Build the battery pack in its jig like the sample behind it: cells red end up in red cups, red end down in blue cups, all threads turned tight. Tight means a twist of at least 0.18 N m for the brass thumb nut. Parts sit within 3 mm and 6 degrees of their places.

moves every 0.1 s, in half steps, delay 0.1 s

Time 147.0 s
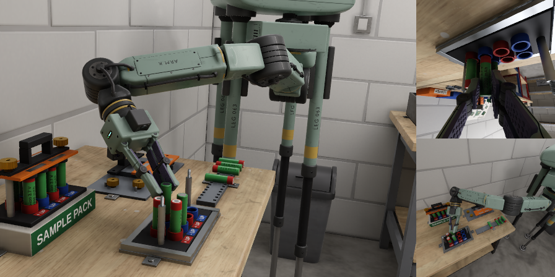C515 R486573430554563444572500569017e535523499

R500510500
R500510500
R500510500
R500510500
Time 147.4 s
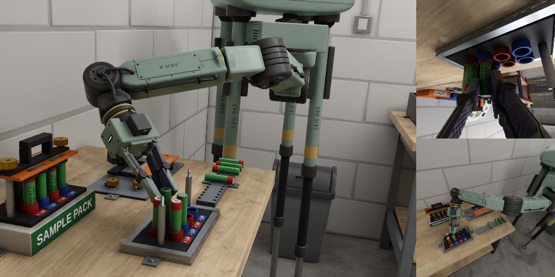C515 R486575430553563444572501569017e536523499

hold
hold
R500502500500500500510
R500502500500500500503
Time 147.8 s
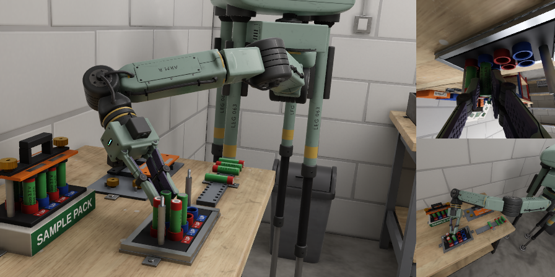C515 R486577430554563444572501569017e536524499

R500498500
R500480500
R502458500
R502430502502500502500
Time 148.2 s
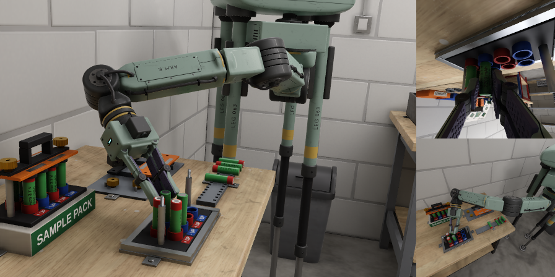C515 R486575430554563444572501569020e536523499

R506418508504498506500e516462507
R517438523509496516500e542466498
R532470540516492529500
R552498559527486545500
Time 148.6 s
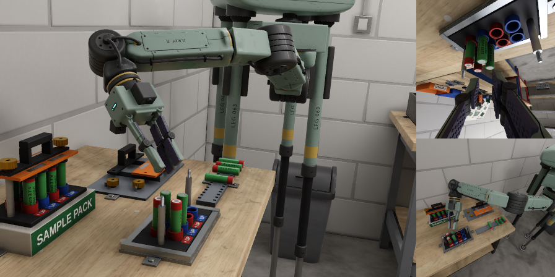C515 R488561433550568447571502570020e540516500

R567514578535482556500
R577524592542478566500
R580526598544476570500
R582528601546476571500
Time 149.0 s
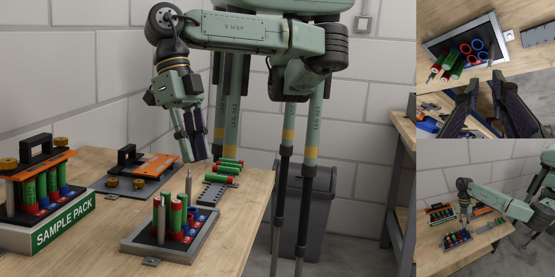C515 R501562448523593470559511580020e572515497

R582528601546478571500e693614543
R580530600546478571500
R574530594544478568500
R555534585537482558500
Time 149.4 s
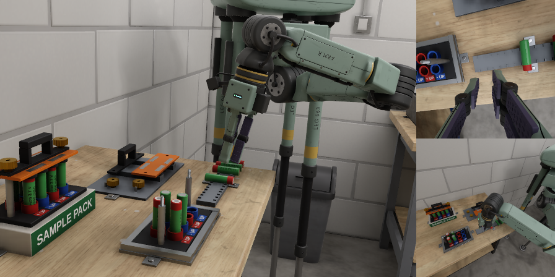C515 R519568470473596501539510592020e613537506

R536536568529486546500
R515534549522490531500
R500528530513496517500
R493520514506500508500
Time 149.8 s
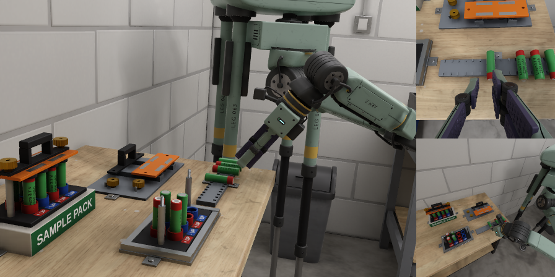C515 R527575485441580514526502597020e631563523

R494512504
hold
hold
hold
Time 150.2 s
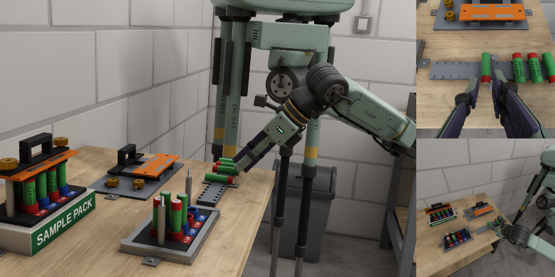C515 R526578487438577516526500597020e631567525

R498502502
R494504502502498498500
R488514505
R482524505
R478528505
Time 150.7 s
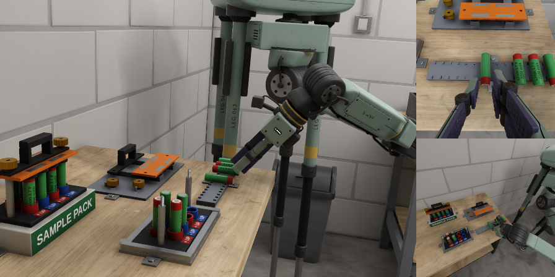C515 R525580487439578516525499597020e631567524

R476528505
R482520505
R490514503
R496506502
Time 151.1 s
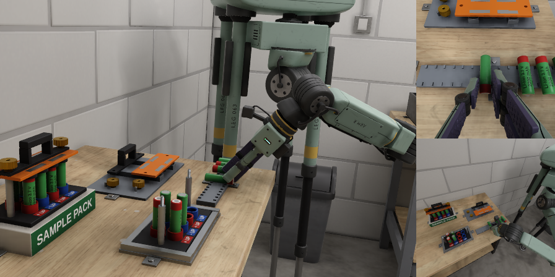C515 R520585488439577516525499597020e629570523

hold
hold
R498502500500500500492
hold
hold
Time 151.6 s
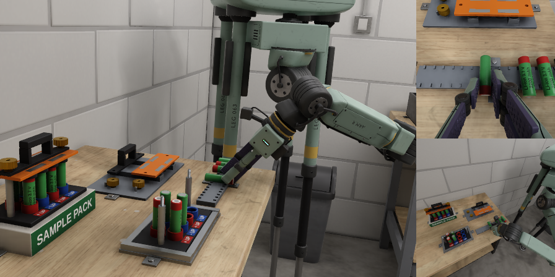C515 R520586488439578516525499597020e629570523

R500502500
hold
R500502500500500500492
R500494500
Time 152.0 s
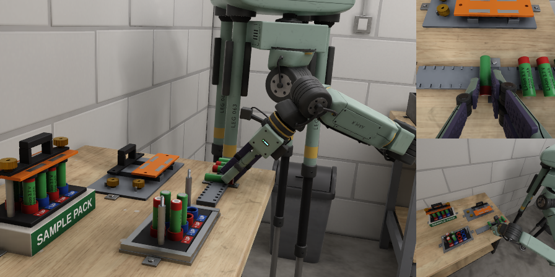C515 R520586489439577516525499597017e629570523

R500482498
R495458490496502494500
R491432479491506484500
R481424457482510469500
